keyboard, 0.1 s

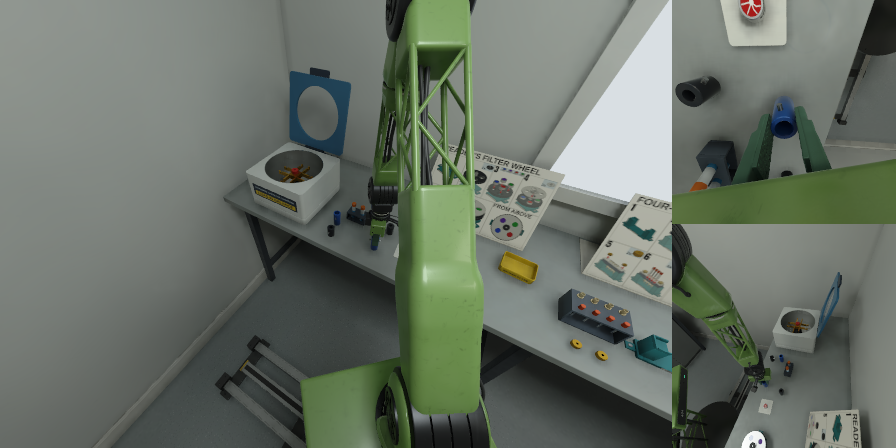R 146 747 629, 0 100 0, -20 0 -98, 28. Base. Head -12 46. Camera 794, 0 72 69, 100 0 0

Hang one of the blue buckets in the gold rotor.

> a11 r16 w8 e1 x10
